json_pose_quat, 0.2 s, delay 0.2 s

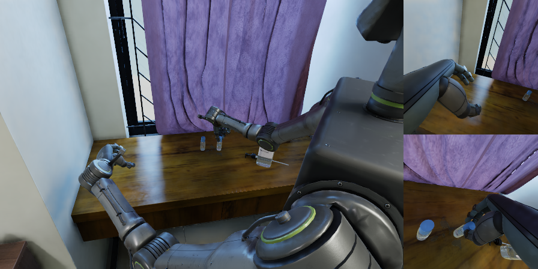R 658 -624 850, -3 -3 -100, 0 -100 3, 16, tips 18 39 148, 28 72 149, 7 73 149, -12 51 67, -26 49 61. L 786 -29 1020, 0 -74 -67, -95 20 -23, 65, tips 18 -14 148, 28 -97 149, 8 -97 149, -12 -48 78, -26 -47 71. Camera 133 445 1638, 44 -71 -54, -84 -54 4
{"right": {"position": [0.658, -0.624, 0.850], "rotation": [0.016, 1.000, -0.001, -0.017], "gripper": 0.016, "thumb": [0.018, 0.039, 0.148], "index": [0.028, 0.072, 0.149], "middle": [0.007, 0.073, 0.149], "ring": [-0.012, 0.051, 0.067], "little": [-0.026, 0.049, 0.061]}, "left": {"position": [0.786, -0.029, 1.020], "rotation": [0.237, 0.540, -0.739, 0.326], "gripper": 0.065, "thumb": [0.018, -0.014, 0.148], "index": [0.028, -0.097, 0.149], "middle": [0.008, -0.097, 0.149], "ring": [-0.012, -0.048, 0.078], "little": [-0.026, -0.047, 0.071]}}

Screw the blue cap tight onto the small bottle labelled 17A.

{"right": {"position": [0.659, -0.624, 0.839], "rotation": [0.018, 1.000, -0.001, -0.017], "gripper": 0.001, "thumb": [0.019, 0.057, 0.142], "index": [0.026, 0.065, 0.146], "middle": [0.007, 0.062, 0.144], "ring": [-0.012, 0.052, 0.067]}, "left": {"index": [0.028, -0.098, 0.149], "little": [-0.025, -0.047, 0.071]}}
